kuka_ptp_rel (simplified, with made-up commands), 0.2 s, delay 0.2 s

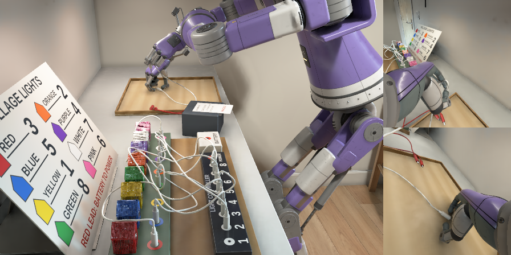R joints 88 65 -86 88 -91 32 163, 536 -304 2, 0 0 -100, 82 57 0, 17, tips 17 24 107, 17 68 108, 6 43 74, -10 40 66. L joints 97 3 -85 98 18 -115 157, 550 -74 173, 61 -29 -74, -42 -91 0, 0, tips 14 -36 106, 19 -56 110, 6 -45 63, -10 -42 56. Torso joints 424. Base. Camera 463 1141 465, -4 -92 -40, -100 5 -1

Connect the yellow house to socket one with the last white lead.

R: GRIP(12.0)
R: SET_thumb({thumb_x 1.0, thumb_y 2.7, thumb_z -1.0})
R: SET_index({index_x 1.4, index_y -3.3, index_z -1.1})
